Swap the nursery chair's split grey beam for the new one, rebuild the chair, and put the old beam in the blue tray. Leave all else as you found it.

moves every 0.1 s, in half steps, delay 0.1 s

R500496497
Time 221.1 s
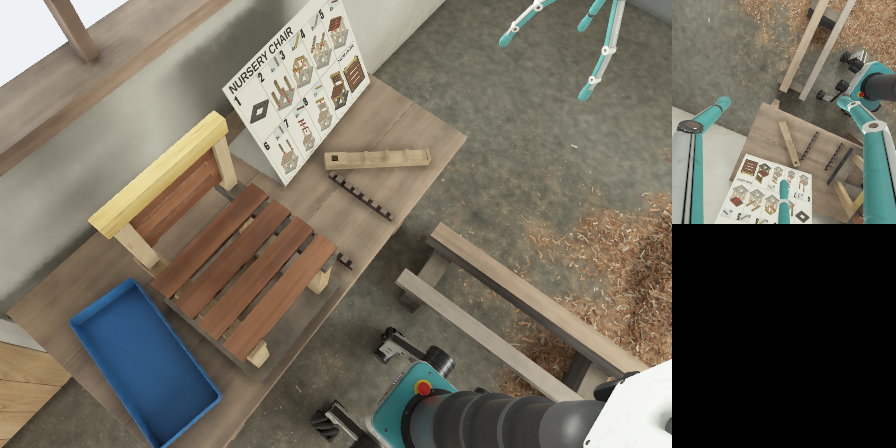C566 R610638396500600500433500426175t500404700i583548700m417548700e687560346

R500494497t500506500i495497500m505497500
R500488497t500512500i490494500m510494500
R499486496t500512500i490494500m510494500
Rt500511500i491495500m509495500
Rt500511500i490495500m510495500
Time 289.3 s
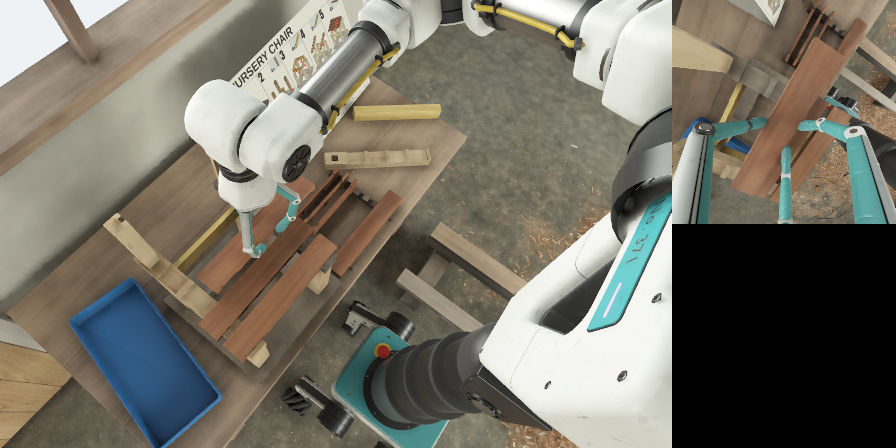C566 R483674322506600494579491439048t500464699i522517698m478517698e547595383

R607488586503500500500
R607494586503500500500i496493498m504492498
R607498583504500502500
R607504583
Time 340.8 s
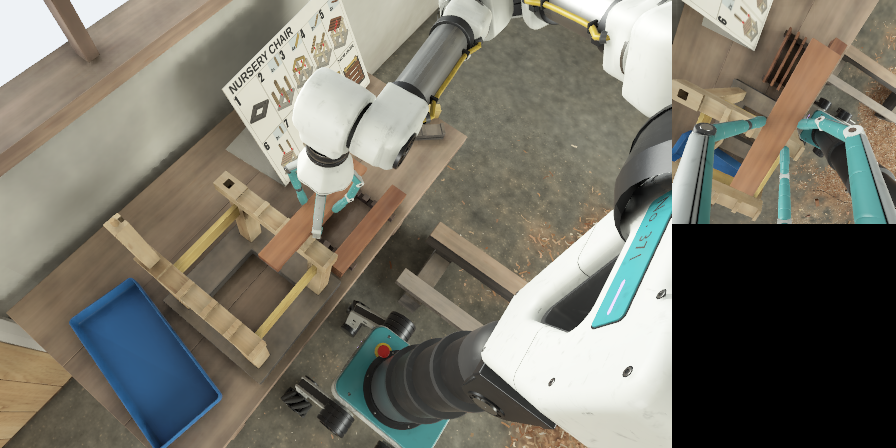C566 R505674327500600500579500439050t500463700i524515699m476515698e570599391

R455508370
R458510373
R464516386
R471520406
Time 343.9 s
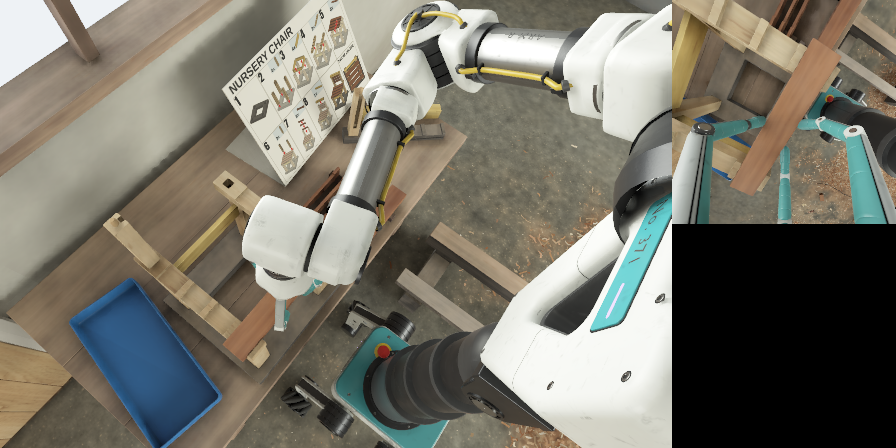C566 R493685294500600500579500439052t500462699i524516699m475516699e544613370

Rt500498500i503500500m497501500
hold
R500496500t500501500i502500500m498500500
R502482503t500502500i502499500
R504466512t500501500i504500500m496500500
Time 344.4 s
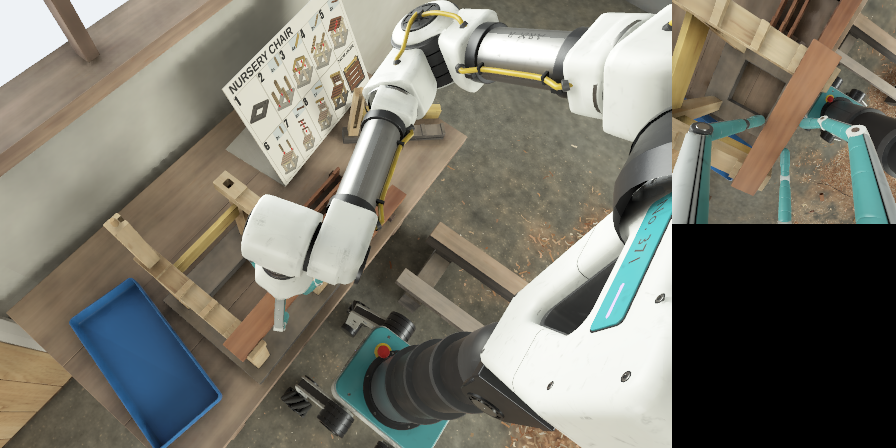C566 R493685295500600500579500439058t500461699i528518699m472518699e544613370

R512458535i508502500m493502500
R522458563t500499500i508503500
R536462592i504502500
R544466611m500500501
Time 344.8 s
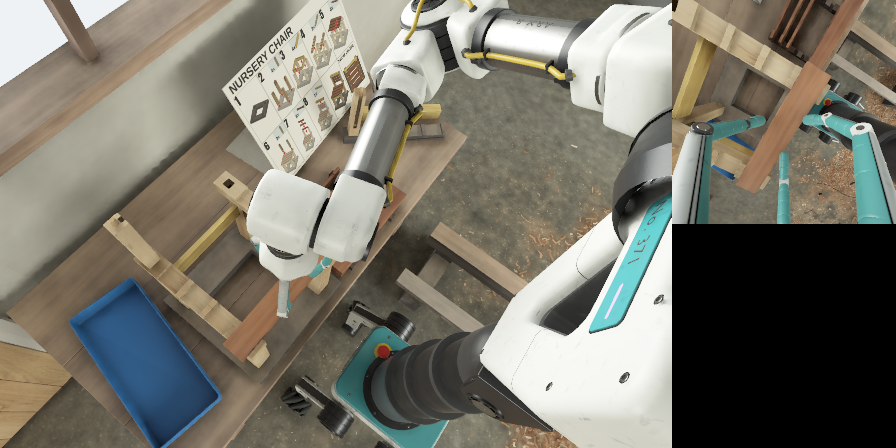C566 R495679302500600500579500439067t500461699i535520699m465520699e546610374

R549474622i499500501
R551480625
R557494623
R563510617
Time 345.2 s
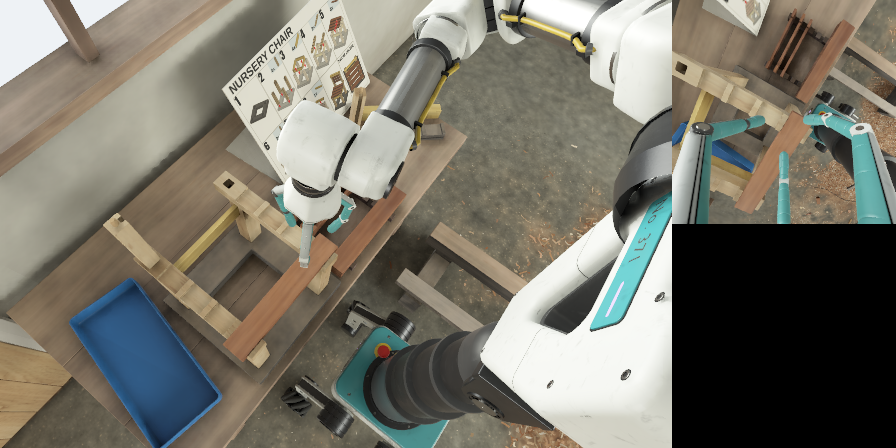C566 R503675322500600500579500439067t500461699i535520700m466520700e563602387

R568538601
R572564582500502500500
R575588558
R575602540
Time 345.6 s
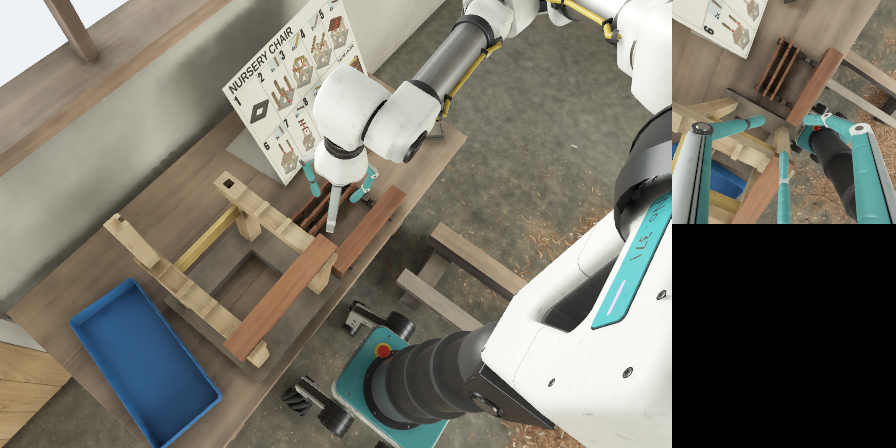C566 R514682339500600500579500439067t500461699i535520700m466520700e583597394

R576610528
R575614520
R573618517
R572618515
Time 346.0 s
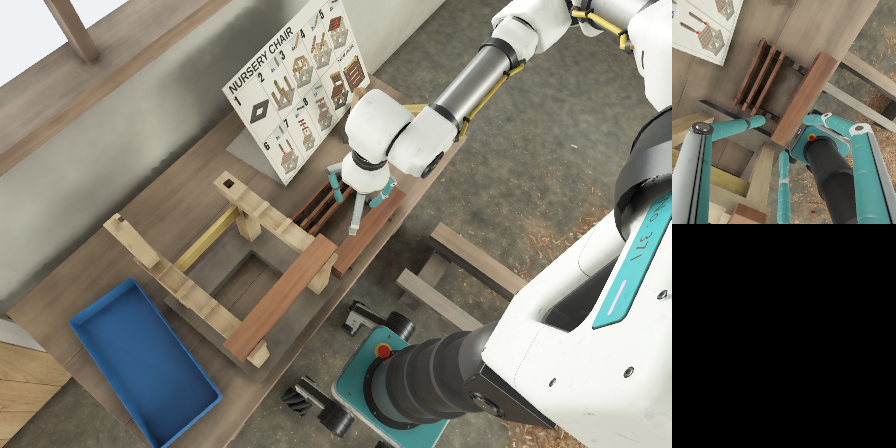C566 R526700344500600500579500438067t500461699i535520700m466520700e597601393

R565612513
R556604510
R538584505
R521562502
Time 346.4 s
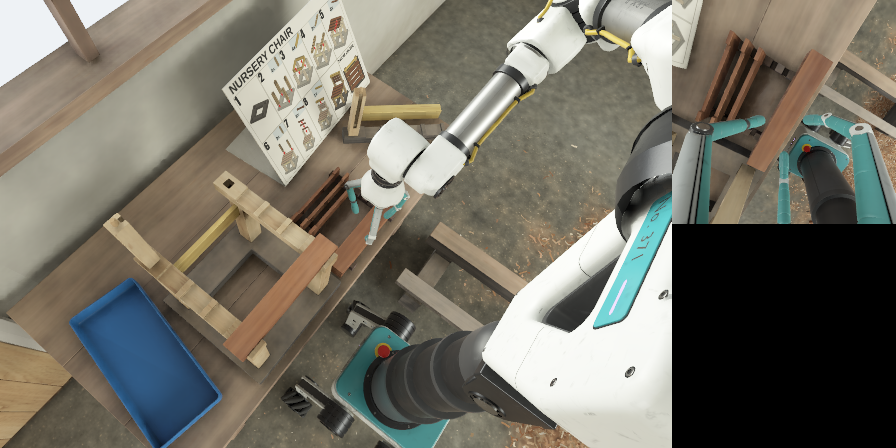C566 R536719347500600500579500438067t500461699i535520700m466520700e605605389

R509536499
R503516498500500500500
hold
hold
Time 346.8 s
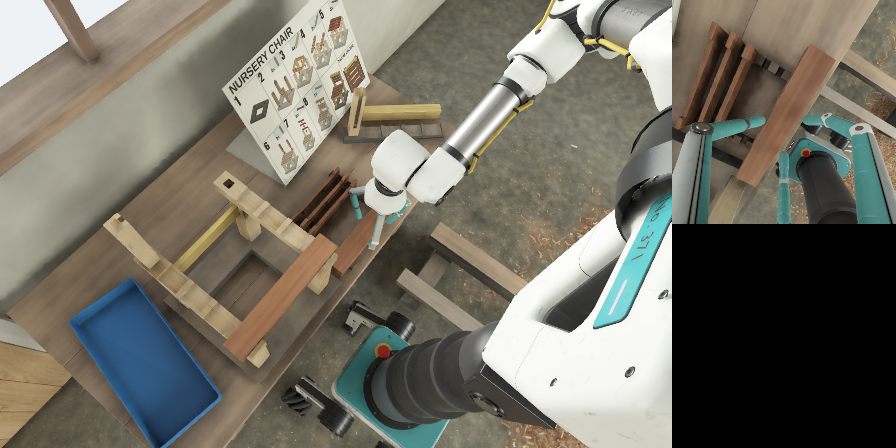C566 R538726347500600500579500439067t500461699i535520700m466520700e606608388

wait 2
R499508498
R499518498
R499524498
R499524498
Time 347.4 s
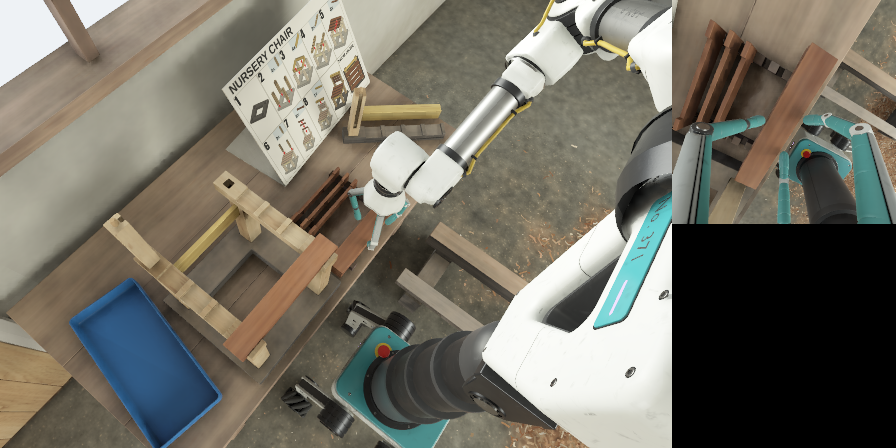C566 R538728347500600500579500438067t500461699i535520700m466520700e605608387

hold
R500508497
hold
Rt500502501i497498500m503498500
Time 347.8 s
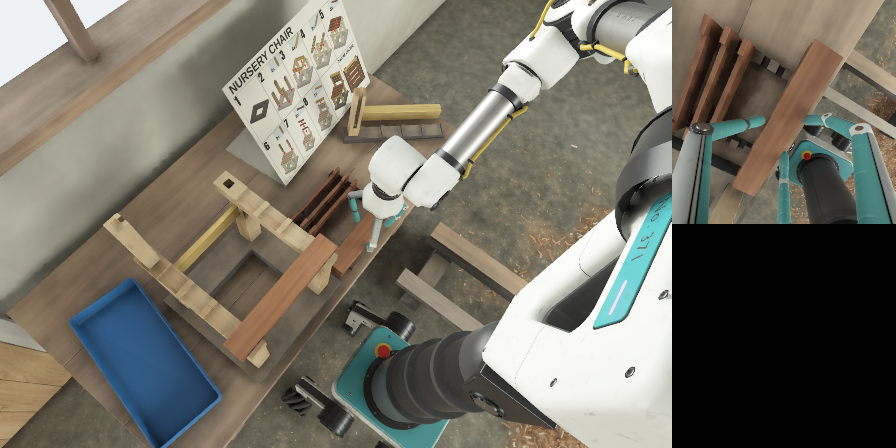C566 R538730347500600500579500439067t500461699i535520700m466520700e605610387

Rt500508501i492495500m508496500
Rt500512500i489494500m511494500
Rt500502499i497498499m503498499
Rt500506498i495495498m504495498
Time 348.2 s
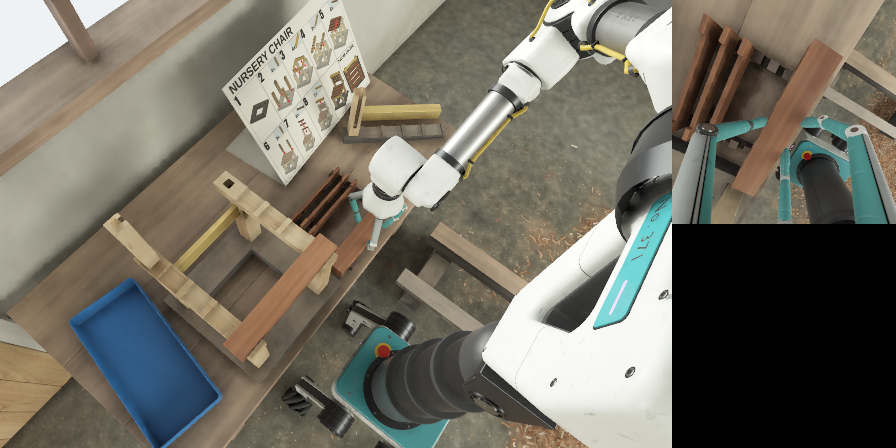C566 R538730347500600500579500439054t500465700i528518700m473518700e605610387

Rt500511497i492491497m508491497
Rt500512497i491491497m509491497
Rt500515497i491490497m510490497
Rt500514498m508490498
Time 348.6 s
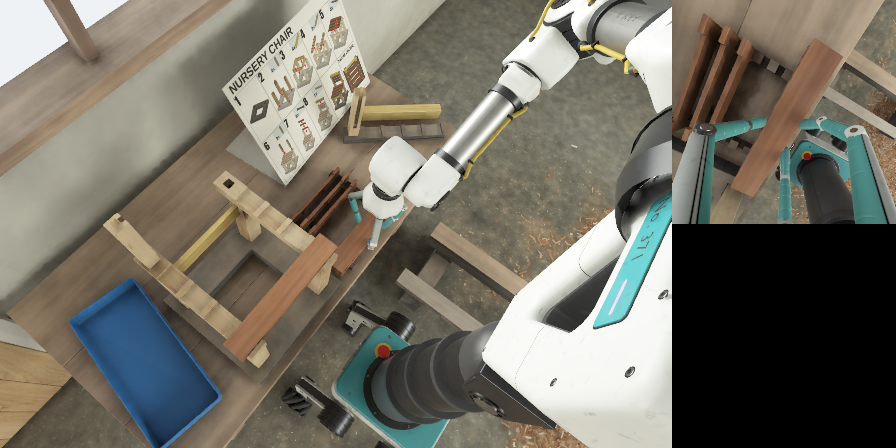C566 R538731347500600500579500439050t500465699i525516698m476517698e605610387

Ri494490498m506490498
Rm505489498
hold
Rt500514497i496490498m504489498
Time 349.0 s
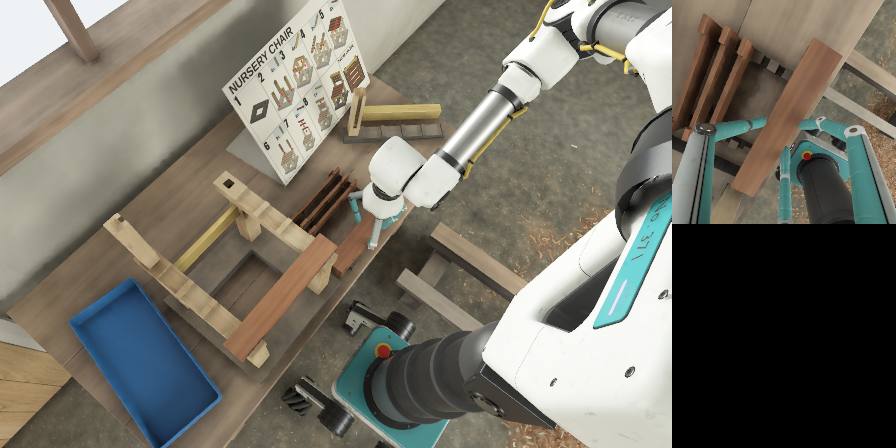C566 R538730347500600500579500439050t500464700i524516698m476516699e605610387

R499486498i490492497m510492497
R498466501
R491438509
R483412517i496491498m504491498
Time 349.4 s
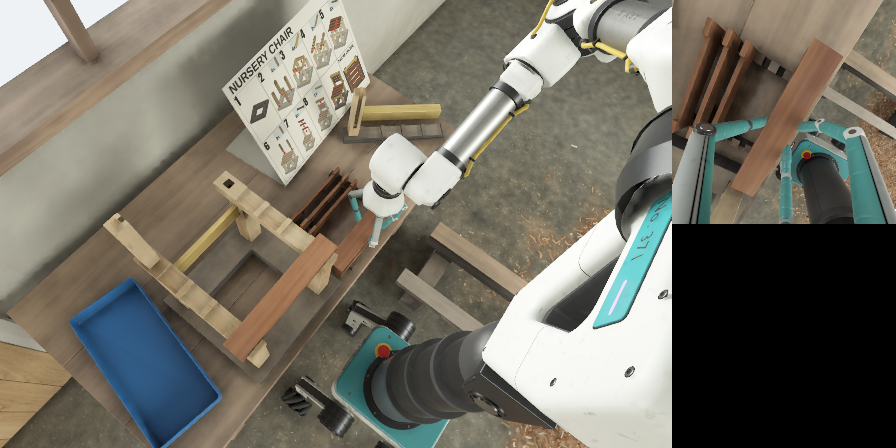C566 R538728347500600500579500439045t500464699i519516698m481516698e605609387

R472392527i496492498m504492498
R467380533502498499500
R464376535
R459374536
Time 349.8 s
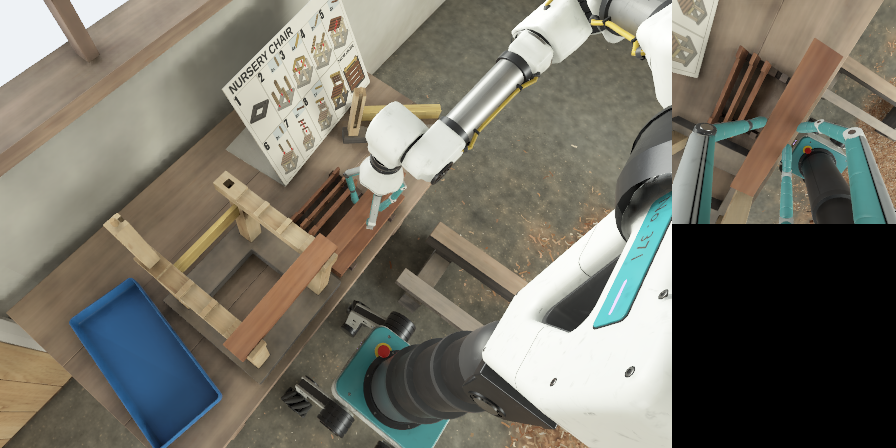C566 R533711352500600500579500439044t500464699i519516697m481516698e607602391

R457372530500500500500e494438526
R453372523e486440525
R449378504
R443390481
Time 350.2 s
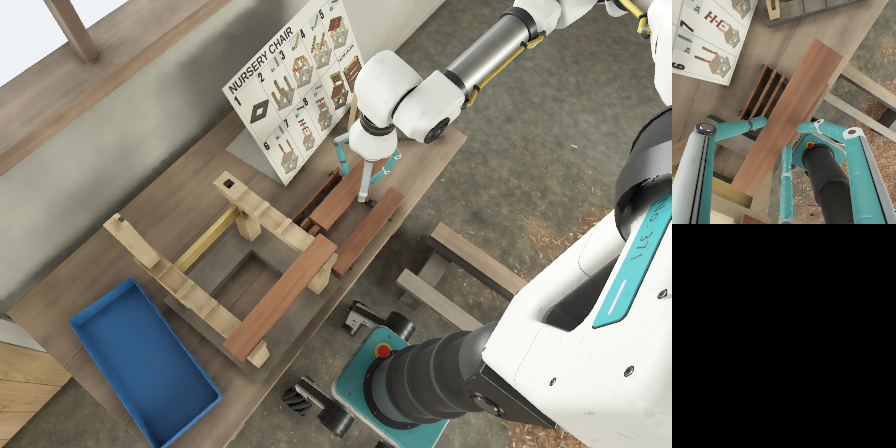C566 R526690357499600500579501439044t500464699i519516697m481516698e605592395

R436412450
R427434424
R423456405
R421472391
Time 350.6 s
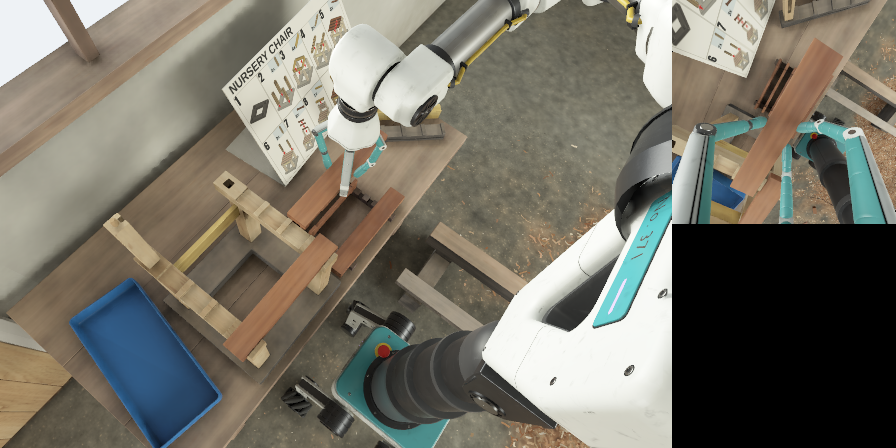C566 R515676350500600500579500439044t500464699i519516697m481516698e594590397

R422484386500498500500
R421492384
R423498383
R424502385
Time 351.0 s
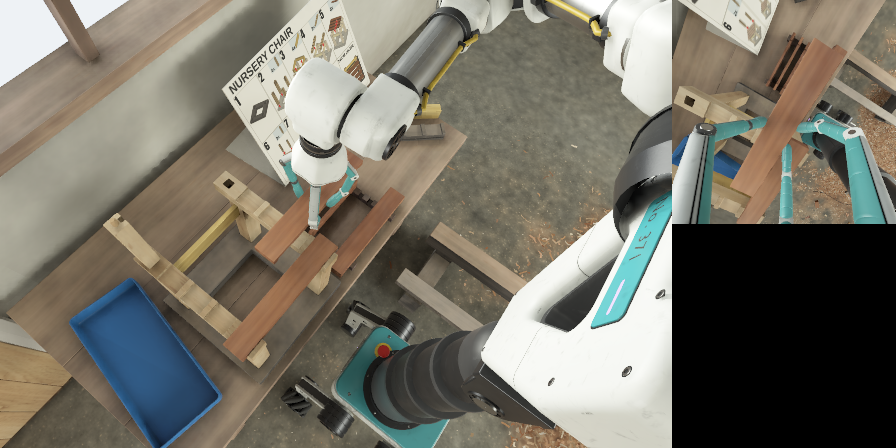C566 R502674331500600500580500440044t500464699i519516697m481516698e573596393

R424506385
R425510386
R430514393
R442518407
